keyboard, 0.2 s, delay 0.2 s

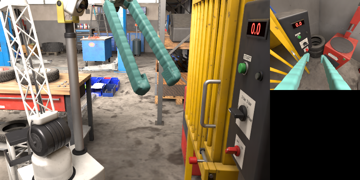R 57 145 568, 40 78 -48, -84 11 -53, 72. Camera 1304, 0 29 96, 100 0 0

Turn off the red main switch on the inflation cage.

> d4 f16 s7 k4 l6 x27
